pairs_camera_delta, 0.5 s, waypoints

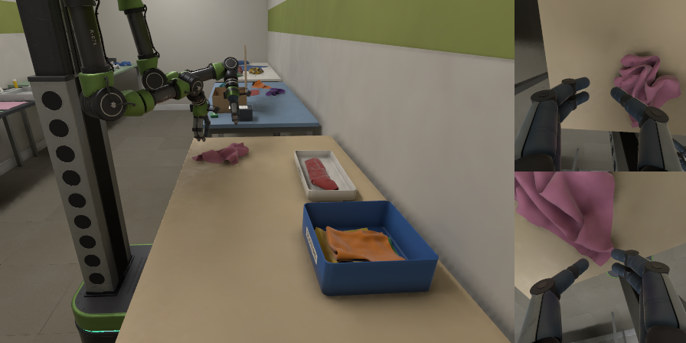R -226 -150 1374, 3 92 40, -27 39 -88, 32, tips 0 -25 145, 12 24 147, -12 24 147. L -100 -242 1520, 9 91 41, 5 40 -91, 30, tips 0 24 146, 12 -23 147, -12 -23 147. Base. Camera 524, 0 -91 -40

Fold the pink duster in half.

R: position x=-22 y=+41 z=+58 rotation rx=+0.4 ry=+2.5 rz=+3.0 grip=-1 thumb thumb_x=+0 thumb_y=+1 thumb_z=+0 index index_x=+0 index_y=-1 index_z=-1 middle middle_x=+0 middle_y=-1 middle_z=-1 | L: position x=+0 y=+0 z=+0 grip=-1 thumb thumb_x=+0 thumb_y=+0 thumb_z=+0 index index_x=+0 index_y=+0 index_z=+0 middle middle_x=+0 middle_y=-1 middle_z=+0 | base forward=+0 left=+0 turn_left=+0.0
